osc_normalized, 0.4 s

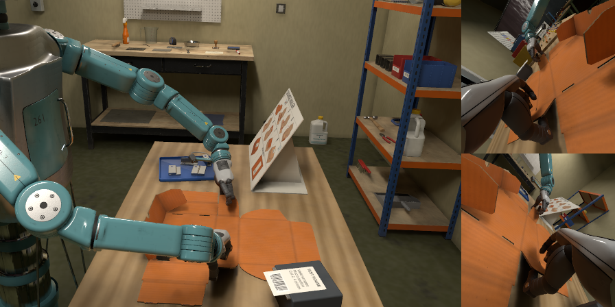R 580 -158 24, 18 24 -96, 27 92 28, 26, tips 17 19 106, 16 76 108, 6 44 74. L 584 137 25, 17 -25 -95, -24 93 -29, 26, tips 16 -18 106, 16 -76 108, 6 -44 74. Base. Camera 596 -995 657, 0 93 -38, 100 2 4

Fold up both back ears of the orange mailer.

[-0.004, 0.157, 0.158, -0.009, -0.002, 0.028, 0.45, -0.006, 0.000, 0.000, 0.000, 0.000, 0.000, 0.000, 0.000, 0.000, -0.006, -0.155, 0.157, -0.004, 0.001, -0.028, 0.46, 0.000, 0.000, 0.000, 0.000, 0.000, 0.000, 0.000, 0.000, 0.000, 0.000, 0.000, 0.000]
